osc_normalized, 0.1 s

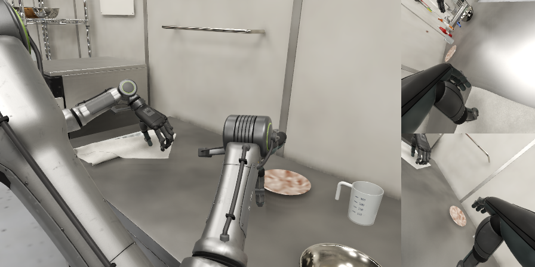R 599 -345 181, 42 0 -91, 77 53 36, 114, tips 18 -34 136, 25 145 134, 5 144 136, -15 145 131, -34 139 110. L 699 238 48, 24 1 -97, -18 98 -4, 57, tips 17 -18 148, 25 -93 149, 5 -94 149, -15 -94 145, -32 -96 130. Camera 16 -733 530, 65 68 -34, 73 -68 2

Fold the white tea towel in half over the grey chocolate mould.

[0.000, 0.000, 0.000, 0.000, 0.000, 0.000, -1.00, 0.000, 0.000, 0.000, 0.000, 0.000, 0.000, 0.000, 0.000, 0.000, 0.000, 0.000, 0.000, 0.000, 0.000, 0.000, 0.013, -0.013, -0.004, 0.002, 0.003, 0.006, 0.00, 0.000, 0.000, 0.000, 0.000, 0.000, 0.000, 0.000, 0.000, 0.000, 0.000, 0.000, 0.000, 0.000, 0.000, 0.000]
